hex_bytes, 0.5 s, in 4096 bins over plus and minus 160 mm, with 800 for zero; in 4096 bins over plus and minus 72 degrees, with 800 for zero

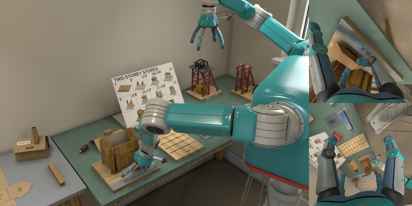R 216 392 1264, 0 100 0, -59 0 -80, 126, tips 0 -73 123, 72 0 123, 0 72 123, -72 0 123. L -82 893 1058, -21 92 34, 54 39 -75, 24, tips 0 -4 118, 97 0 108, 0 -42 124, -97 0 108. Base. Camera 931, -1 47 88, 100 2 0

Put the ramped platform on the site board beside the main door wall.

8008008008008008000008008008008008008008008008008008008007FB8268327F37F8803EF0800800800800800800800800800800800800800800800
